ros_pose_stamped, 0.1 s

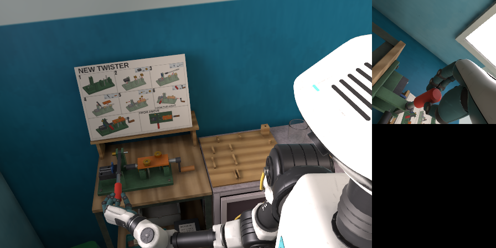R 489 -463 103, 21 -98 0, 98 21 -1, 16, tips 15 29 124, 23 61 125, 6 60 125, -11 43 56, -22 42 51. Base. Camera 172 233 911, 7 -81 -59, -100 -4 -7
pose: {position: {x: 0.4886, y: -0.4634, z: 0.1028}, orientation: {x: 0.441, y: 0.552, z: -0.445, w: 0.550}}
gripper: {position: 0.0160}
thumb: {thumb_x: 0.0146, thumb_y: 0.0292, thumb_z: 0.1242}
index: {index_x: 0.0233, index_y: 0.0607, index_z: 0.1252}
middle: {middle_x: 0.0056, middle_y: 0.0596, middle_z: 0.1245}
ring: {ring_x: -0.0105, ring_y: 0.0427, ring_z: 0.0559}
little: {little_x: -0.0221, little_y: 0.0419, little_z: 0.0509}
base: {forward: 0.0000, left: 0.0000, turn_left: 0.000}

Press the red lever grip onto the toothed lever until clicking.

pose: {position: {x: 0.4889, y: -0.4660, z: 0.1031}, orientation: {x: 0.441, y: 0.552, z: -0.445, w: 0.550}}
gripper: {position: 0.0014}
thumb: {thumb_x: 0.0160, thumb_y: 0.0482, thumb_z: 0.1183}
index: {index_x: 0.0214, index_y: 0.0488, index_z: 0.1212}
middle: {middle_x: 0.0055, middle_y: 0.0525, middle_z: 0.1212}
ring: {ring_x: -0.0107, ring_y: 0.0429, ring_z: 0.0556}
little: {little_x: -0.0216, little_y: 0.0419, little_z: 0.0510}
